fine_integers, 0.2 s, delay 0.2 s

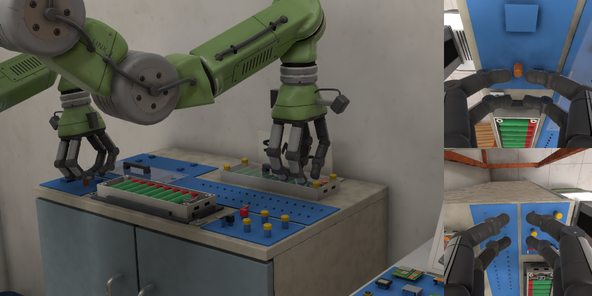R 460 -291 90, 0 1 -100, -100 1 0, 21, tips 18 -18 147, 18 18 147, -18 18 147, -18 -18 147. L 405 177 16, 0 -18 -98, 100 -2 0, 14, tips 18 15 130, 18 -15 130, -18 -15 130, -18 14 130. Base. Camera -505 -939 427, 74 63 -24, 64 -77 -4
45981,-29058,8955,-22048,22309,42,2059,1805,-1819,14712,1842,1841,14658,-1842,1835,14678,-1842,-1817,14656,40475,17670,1593,21449,21119,-1924,1366,1843,1471,13030,1842,-1494,13034,-1842,-1461,13036,-1842,1435,13010,0,0,0

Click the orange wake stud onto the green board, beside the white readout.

45979,-29056,8954,-22050,22310,45,2065,1803,-1828,14711,1842,1841,14696,-1842,1868,14694,-1842,-1818,14678,40453,17668,1622,21446,21116,-1911,380,1843,971,13030,1842,-994,13034,-1842,-961,13036,-1842,1035,13010,-12,5,0
